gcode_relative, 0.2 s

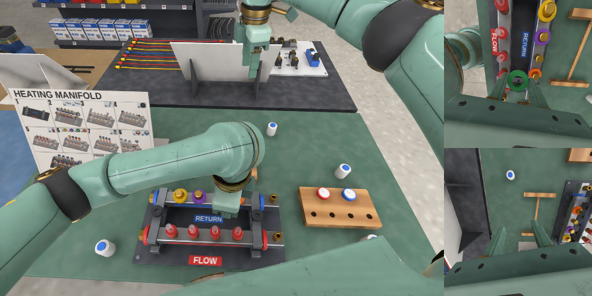R 601 -211 320, 1 -1 -100, -100 2 -1, 53. L 279 -73 186, 0 1 -100, 91 -41 -1, 41. Base. Camera 106 -17 631, 59 -14 -79, -23 -97 0

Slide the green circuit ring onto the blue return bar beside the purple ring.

T2 G91 G1 X37.1 Y8.9 Z-12.2 A0.0 B0.3 C3.7 S30.7
